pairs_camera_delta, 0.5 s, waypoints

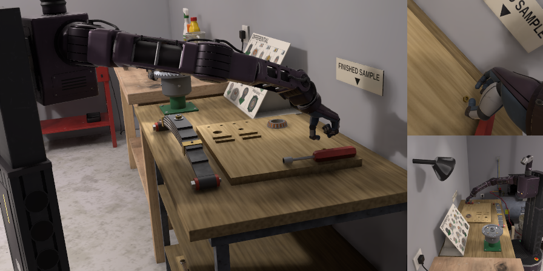R 336 11 1383, 7 95 31, 94 -17 31, 14, tips 14 21 91, 14 58 92, 5 37 63, -8 34 55, -17 33 50. Base. Camera 514, -7 -95 -31

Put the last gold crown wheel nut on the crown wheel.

position x=+3 y=+31 z=+7 rotation rx=-0.8 ry=-3.4 rz=-1.1 grip=+1 thumb thumb_x=+0 thumb_y=+0 thumb_z=+0 index index_x=-1 index_y=+0 index_z=+0 middle middle_x=+0 middle_y=+0 middle_z=+0 ring ring_x=+0 ring_y=+0 ring_z=+0 little little_x=+0 little_y=+0 little_z=+0
